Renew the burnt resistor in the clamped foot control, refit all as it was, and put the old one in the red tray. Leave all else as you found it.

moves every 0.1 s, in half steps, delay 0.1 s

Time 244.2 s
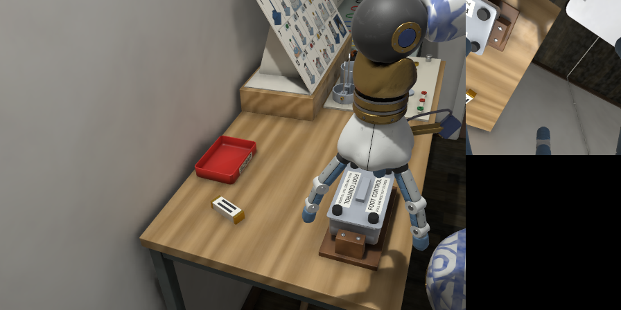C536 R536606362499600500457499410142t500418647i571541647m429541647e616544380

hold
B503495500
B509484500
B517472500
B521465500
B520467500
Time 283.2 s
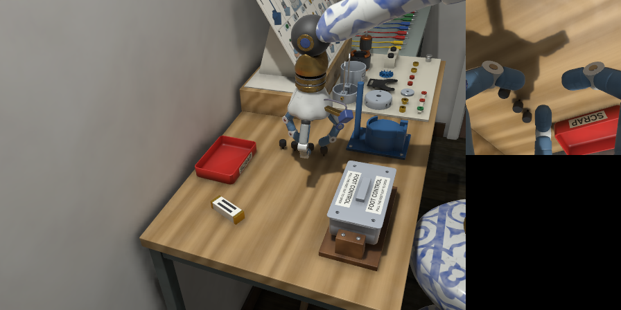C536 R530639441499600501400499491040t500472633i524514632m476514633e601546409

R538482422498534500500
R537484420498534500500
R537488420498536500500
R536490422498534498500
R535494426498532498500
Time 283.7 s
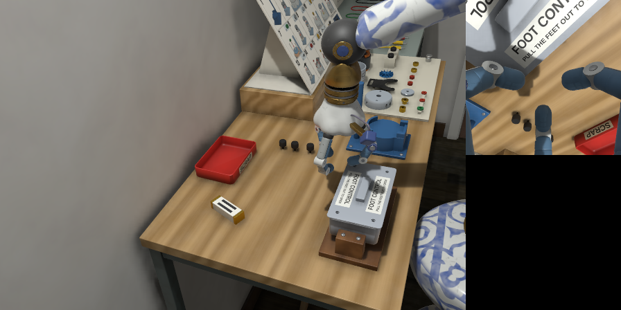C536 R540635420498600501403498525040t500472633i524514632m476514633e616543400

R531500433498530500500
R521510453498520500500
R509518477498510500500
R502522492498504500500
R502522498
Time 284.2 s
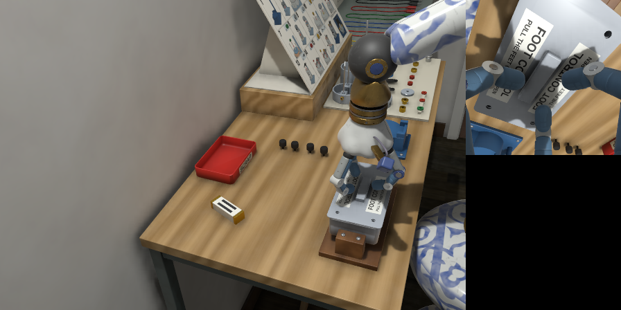C536 R546637407499600500410499543040t500472633i524514632m476514633e621543398

R500514500
hold
hold
Rt500507500i495498500m504498500
Rt500513500i491495500m509495500
Rt500512500i490494500m510494500
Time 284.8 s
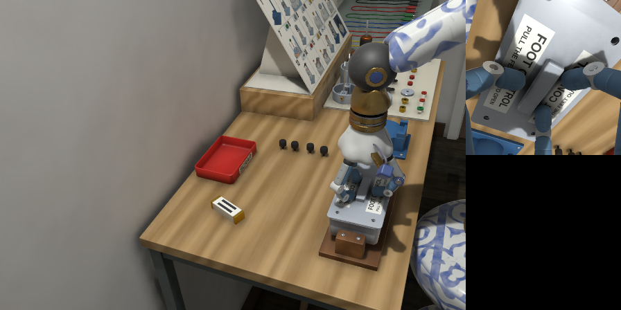C536 R546640407499600500410499543034t500476632i522513632m478513632e620543398

Rt500509500i490494500m510494500
Rt500498499i498498498m501499498
Rt500501496i496496494m504496494
Rt500505494i493493492m507493492
Rm506494495
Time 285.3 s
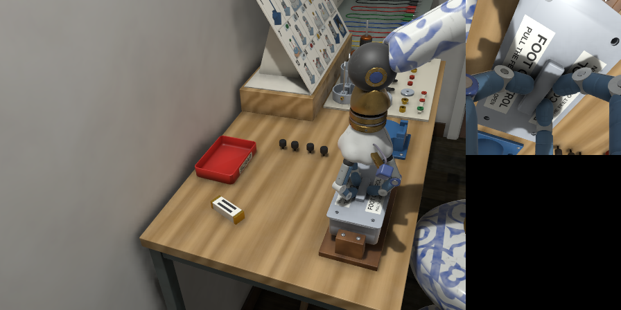C536 R546640407499600500410499543019t500481631i514509630m486509630e620543398

R500498500t500509496i494493496m506494496
R500494500t500510496m505493498
R500488500i496493498
R500484500t500510495i496492497m503493497
R500482502
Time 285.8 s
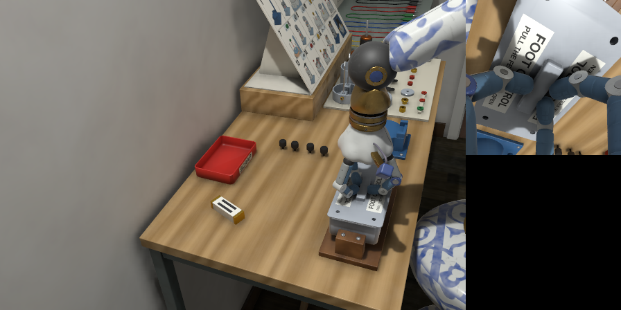C536 R546638407498600500410499543015t500481632i511509630m489509631e621543398

R500478502i497492496m503492496
R500482500
hold
R500498500i498491496m502491496
hold
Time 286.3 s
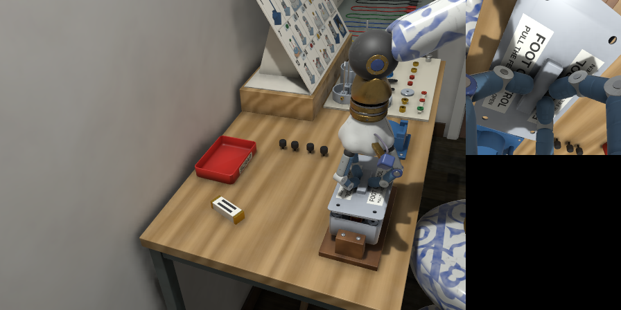C536 R546635407498600500410499543015t500481632i511509631m489509631e622544398

hold
R474496496
R446494492t500510493i499491496m501491496
R425496487
R413500484502500502500
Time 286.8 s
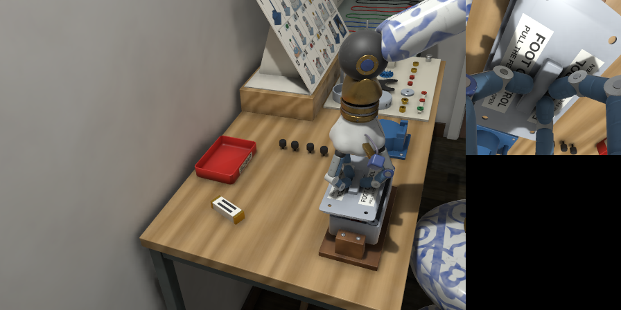C536 R538634406499600500410499543015t500480632i511508630m489508631e613544400

R407508485501500504500i500491497m500491497
R407518485
R411532486499500504500
R419548488501500504500
R437564490501500504500
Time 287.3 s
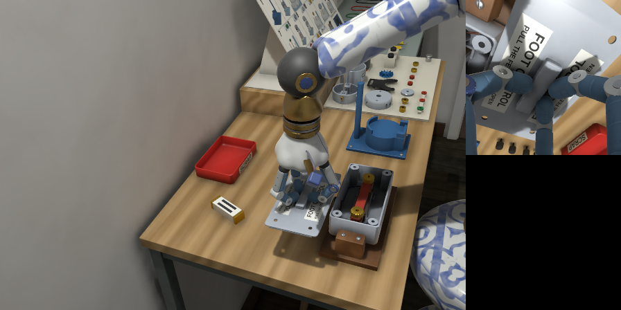C536 R513639402498600500410498543015t500480632i511508630m489508630e589549406

R457572492
R478562497499500504500
R492546498
R500532500
R502522500502500502500
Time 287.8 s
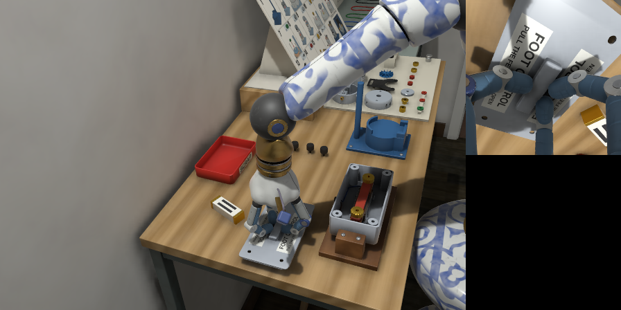C536 R505655400496600500410496543015t500480632i511508630m489508630e578554407

R502510500
hold
R500500500
hold
Rt500509494i499496498m501496498
Rt500503498i500498499m500498499
Rt500499500i501500500m499500500
Rt500498500i501500500m499500500
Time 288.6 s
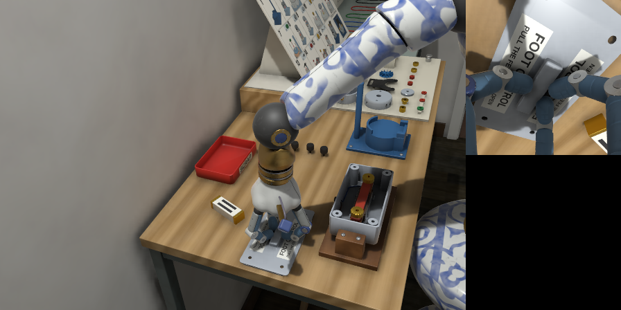C536 R505658400495600501410495543017t500479632i511509630m488509630e578554407

Rt500498500i502501500m498501500
Rt500497500i503501500m497501500
R500496500t500494500i508504501m493504501
R500478500t500491500i510505501m490505501
R500458500t500495501i509504502m491504502
R502450500t500499500
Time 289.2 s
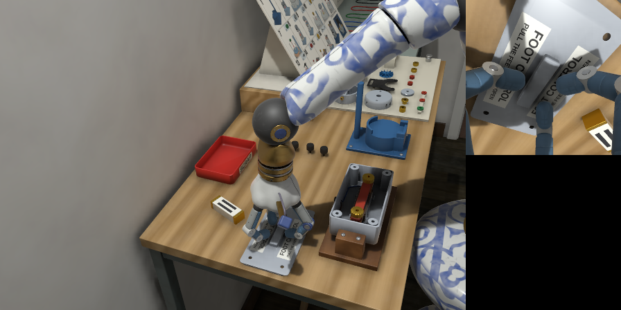C536 R505653400495600501410495543037t500470632i521513631m479513631e580553406

R500452502t500502500i503501501m497501501
R500472500
hold
R500500500i501500500
hold
Rt500500501
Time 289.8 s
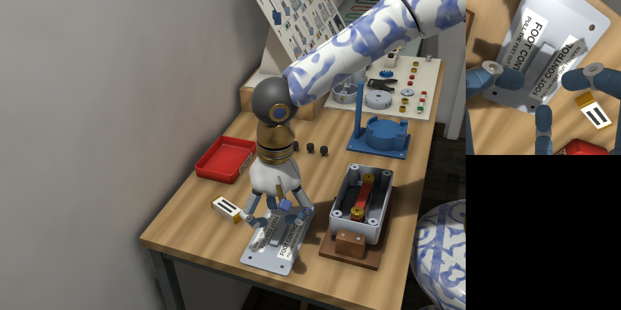C536 R505646400495600501410495543039t500472632i524514632m476514632e583552406

Rt500494506i506503506m494503506
Rt500477514i520511514m480511514
Rt500461515i532518515m468518515
Rt500459508i536521508m464521508
Rt500470500i528517500m471517500
Rt500483498
